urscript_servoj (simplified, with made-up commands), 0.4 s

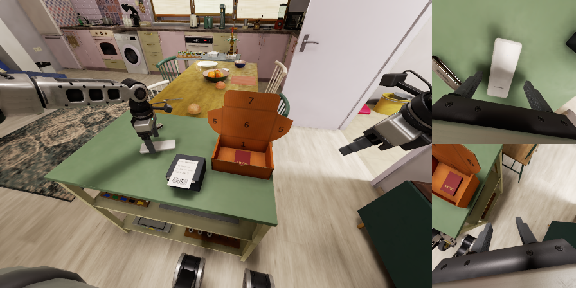R joints 127 69 -121 116 95 -67 5, 450 -279 174, 36 16 -92, 62 -78 10, 50. L joints 100 53 -116 83 99 -73 -43, 496 343 39, -1 0 -100, -94 -35 0, 89. Torso joints 203. Base. Camera 121 16 428, 72 14 -68, 19 -98 0
right: servoj([2.2168, 1.2120, -2.1042, 2.0250, 1.6633, -1.1695, 0.0868])
right: rq_move(138)
left: servoj([1.7454, 0.9263, -2.0252, 1.4418, 1.7197, -1.2824, -0.7418])
left: rq_move(49)
set_torso([0.203])
set_base([0.000, 0.000, 0.0000])

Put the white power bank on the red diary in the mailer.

left: servoj([1.6870, 0.9105, -2.0240, 1.4183, 1.7009, -1.2302, -0.7429])
set_base([0.000, 0.000, -0.0004])
